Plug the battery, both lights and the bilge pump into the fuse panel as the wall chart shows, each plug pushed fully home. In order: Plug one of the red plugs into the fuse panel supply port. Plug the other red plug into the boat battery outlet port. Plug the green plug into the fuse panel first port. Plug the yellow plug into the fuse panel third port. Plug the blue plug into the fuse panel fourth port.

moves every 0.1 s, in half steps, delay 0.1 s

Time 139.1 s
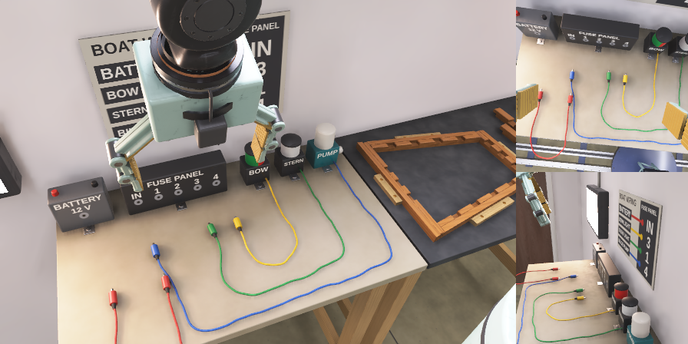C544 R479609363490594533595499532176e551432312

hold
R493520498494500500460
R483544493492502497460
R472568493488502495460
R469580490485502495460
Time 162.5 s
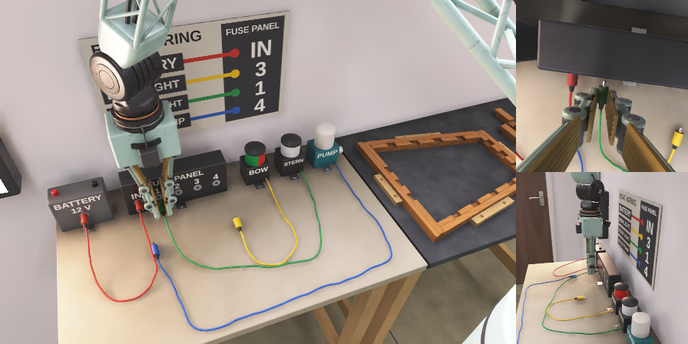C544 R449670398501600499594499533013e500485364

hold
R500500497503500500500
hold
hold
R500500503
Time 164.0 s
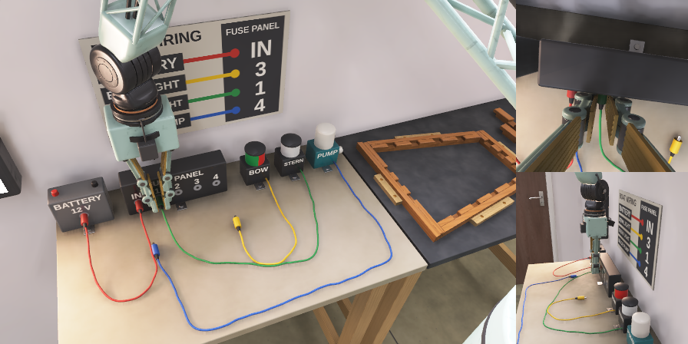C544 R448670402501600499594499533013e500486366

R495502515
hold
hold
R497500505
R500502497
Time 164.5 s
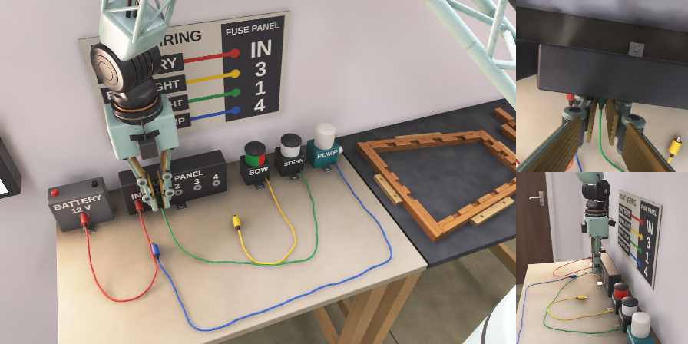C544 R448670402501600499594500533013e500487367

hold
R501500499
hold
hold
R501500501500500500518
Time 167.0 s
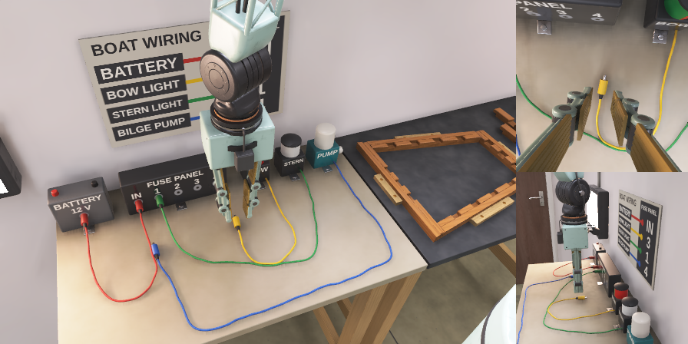C544 R492667392499600500596501527031e520470369

hold
R500516503500504500500
R498530504500506500500
R498542504
R497540503500504500500
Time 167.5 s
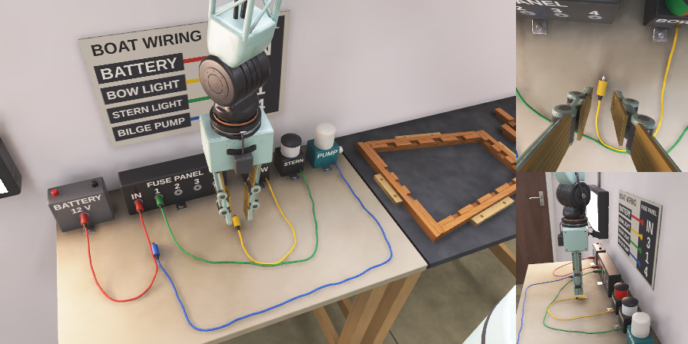C544 R492670393500600500597500525031e518473371

R499536501
R499526501
R500512500
hold
hold
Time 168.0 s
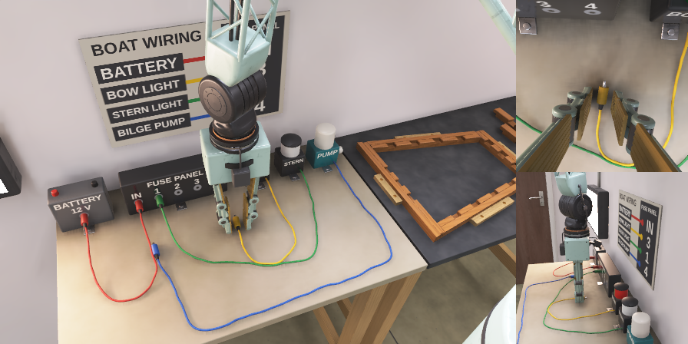C544 R492678393500600500597500523031e513479374

hold
R500500500500500500469
hold
hold
hold
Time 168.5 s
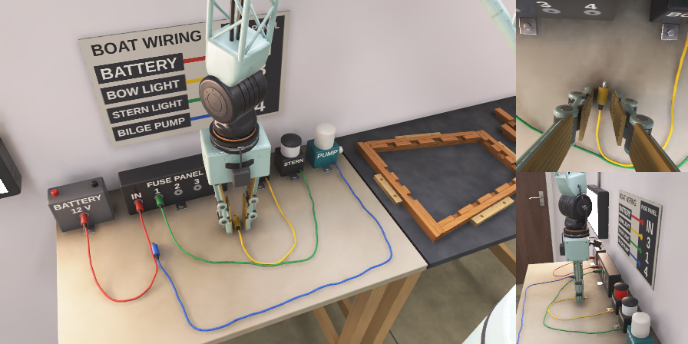C544 R492678393500600500597500523022e513479374

hold
hold
hold
hold
R494480508500498500500
R482464519500496500500
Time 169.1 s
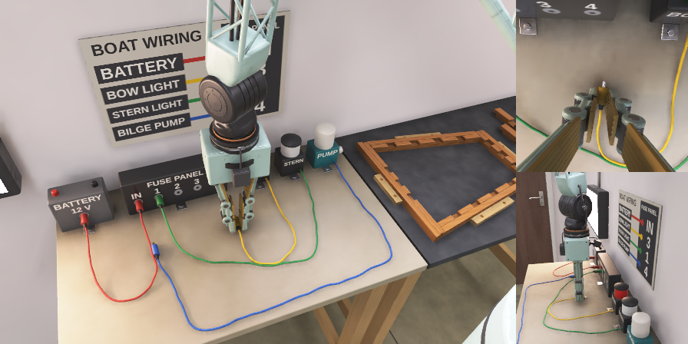C544 R492678393500600500597500524013e513479374

R457462527500494500500
R430476533500490500500
R420486534499490499500
R426494534501490501500
R449498533
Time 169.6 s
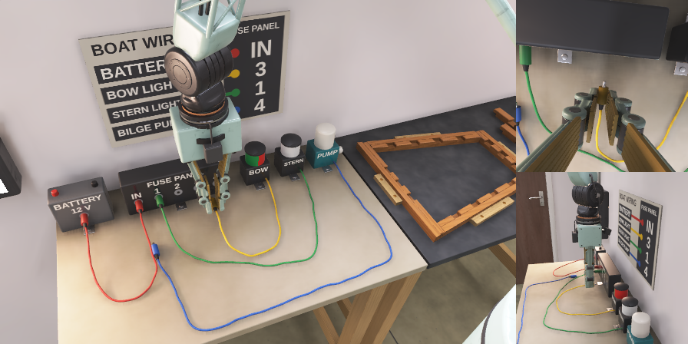C544 R477670402502600499595499531013e513477372

R470500527
R488500516
hold
hold
hold
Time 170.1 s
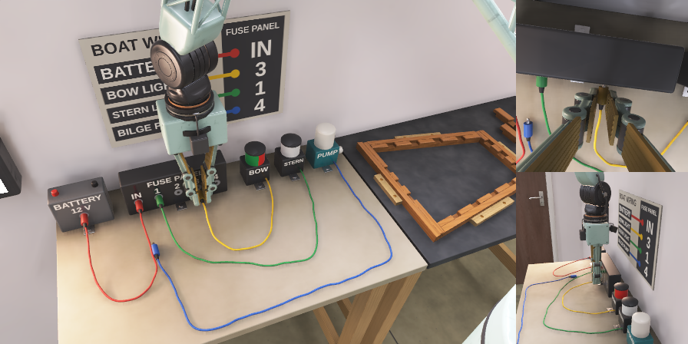C544 R471670406500600500595500532013e511480373

R499500501
R497500505
R497500508
R497500511
R497500511
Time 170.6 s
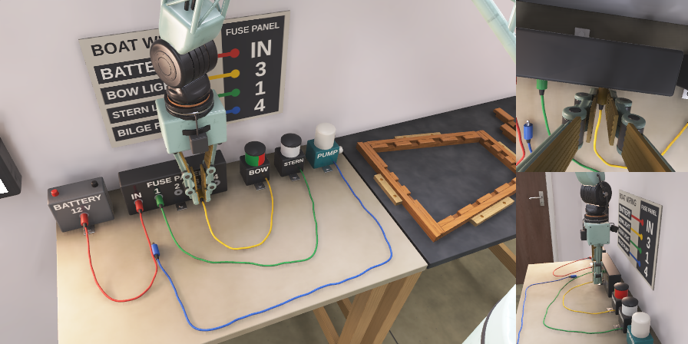C544 R470670408500600500595500533013e511480373

R497500511500498500500
R495500512
R495500515
R493500517
R492500518
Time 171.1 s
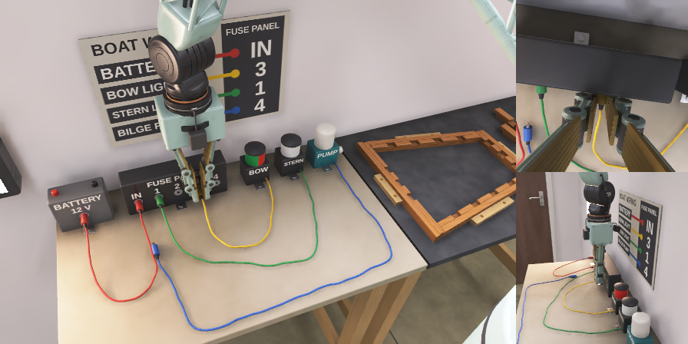C544 R470670409501600499594500533013e511481374

R492500518
hold
hold
R497500505
R500500500
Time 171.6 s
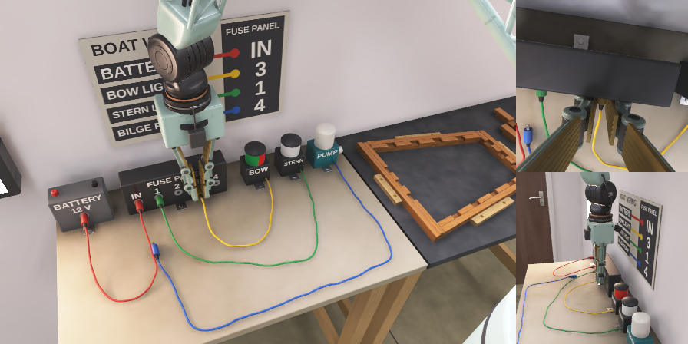C544 R470670410501600499594500533013e511482375

R501500499
R501500499
hold
hold
R501500501500500500518
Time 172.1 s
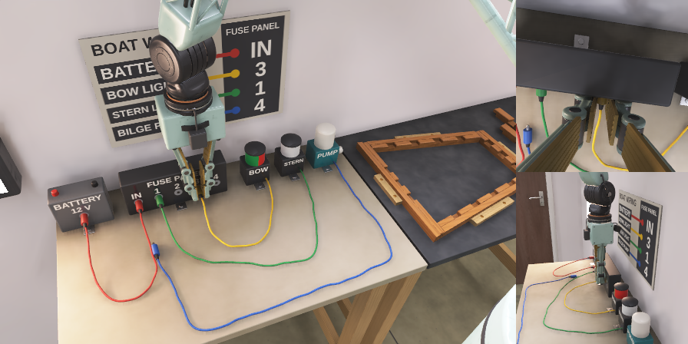C544 R470670410500600500594500533013e512481375

R500500503
hold
hold
hold
hold
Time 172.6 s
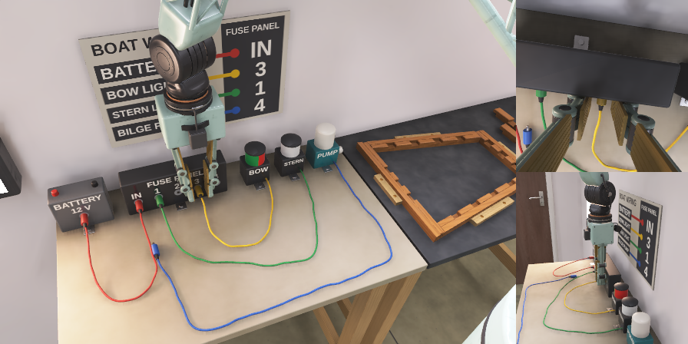C544 R470670410500600500594500533031e512481375

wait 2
R500478492
R498458477
R481462449
R460484426
R447502411500496497500
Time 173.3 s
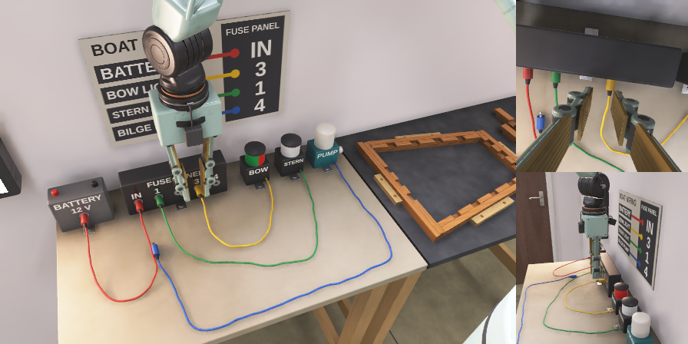C544 R468664405499600500594501533031e513476369

R444508408
R444514411499496501500
R446514416499496501500
R457508431
R466508447496498501500
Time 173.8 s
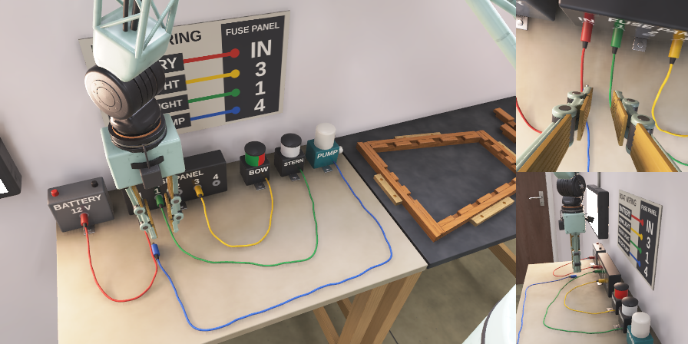C544 R452666379501600502593499536031e501477353

R483506472496498501500
hold
hold
hold
R511510512499500501489
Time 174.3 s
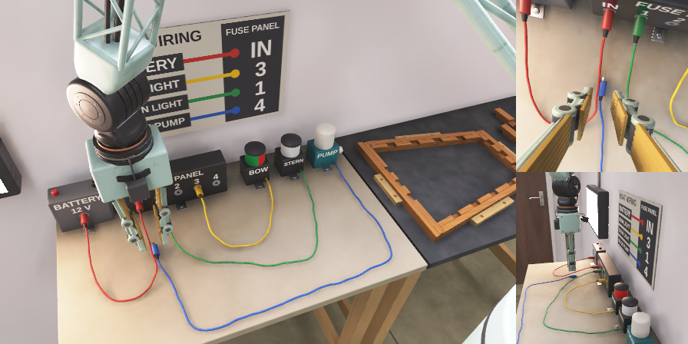C544 R449667374500600500593499537031e497478349

R521522524
R519534521
R508536509
R496524498
R486510494
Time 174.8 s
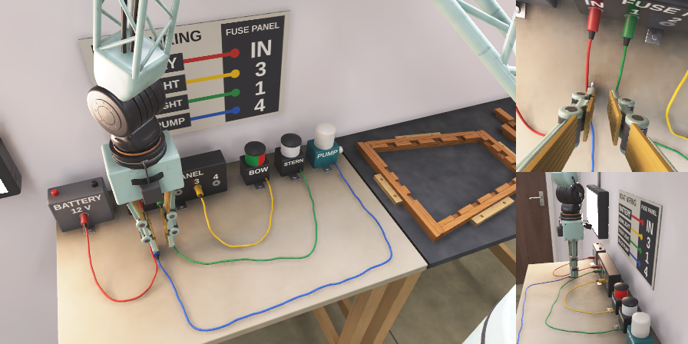C544 R452673378500600499593500537020e497482354

R482500489
R482502486
R489510488
R498516491
R502516496
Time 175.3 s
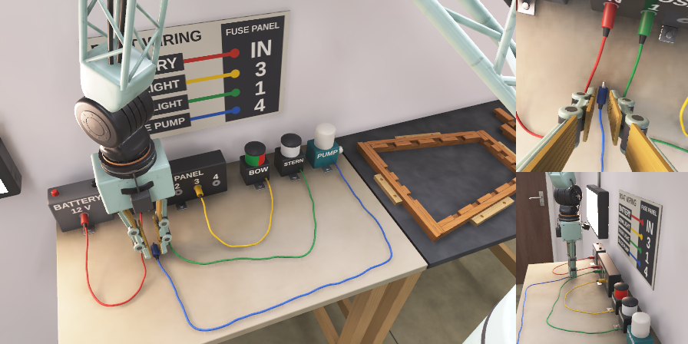C544 R448676375500600500593500537020e493484352

R502512496
hold
R501504499
hold
R500500500
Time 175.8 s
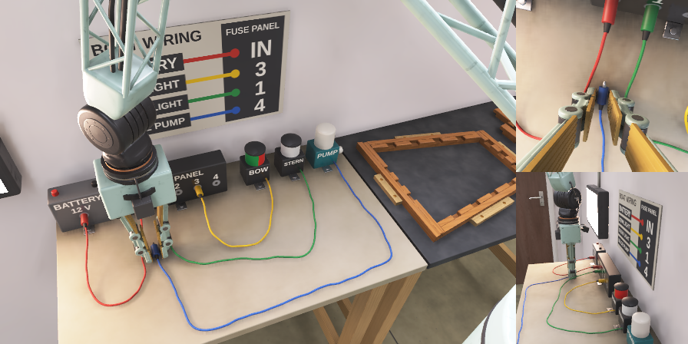C544 R449678374500600500593500537020e492486352

R500500500500500500480
hold
R500500500
hold
hold
hold
